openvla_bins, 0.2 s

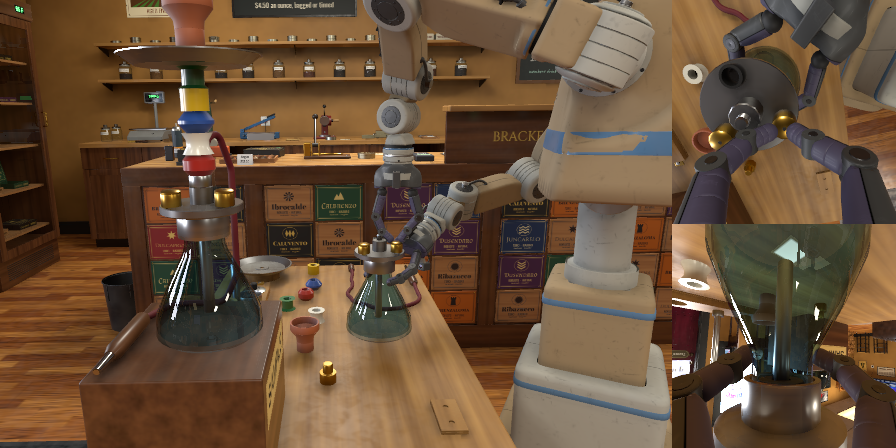R 95 110 1042, -67 58 -46, 65 17 -74, 49, tips 0 -33 146, 0 32 146. L 122 24 1001, 1 97 23, 98 4 -19, 7, tips 0 10 144, 0 -13 147. Base. Camera 462, -1 -97 -22

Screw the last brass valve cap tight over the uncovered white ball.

128 128 128 128 128 128 68 128 128 128 128 128 128 128 128 128 128 128 128 0 128 129 128 128 126 129 128 128 128
